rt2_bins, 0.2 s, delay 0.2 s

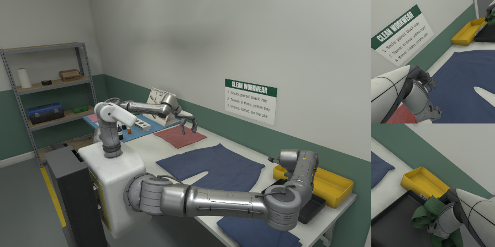R 755 -357 101, 0 0 -100, 100 3 0, 19, tips 16 36 134, 24 71 136, 6 70 135, -11 66 131. L 624 264 233, 0 0 -100, -96 27 0, 48, tips 13 -19 134, 25 -83 136, 7 -83 136, -11 -83 131. Base. Camera -207 -821 851, 55 74 -38, 78 -62 -6

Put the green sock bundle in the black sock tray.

0 128 128 123 128 128 128 214 128 128 128 128 128 128 128 128 128 128 128 128 128 128 128 128 128 128 137 128 128 128 128 128 128 128 128 128 128 128 128 128 128 128
